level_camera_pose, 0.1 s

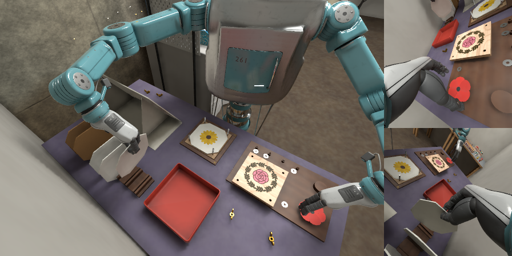R -201 458 315, -11 99 7, 87 13 -47, 0, tips 16 38 124, 21 52 125, 4 52 125. L 368 593 174, 0 100 0, 99 0 14, 89, tips 15 5 124, 21 -99 125, 4 -99 125. Base. Camera 656, -3 77 64, 100 3 0
R450615329489599507587513453000t500500500i500500500m500500500 L592648294500600500599500514089t500500500i500500500m500500500 B500500500

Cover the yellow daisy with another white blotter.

R460608333481597513591523465000t501507498i499495498m500497499 Lt500501500
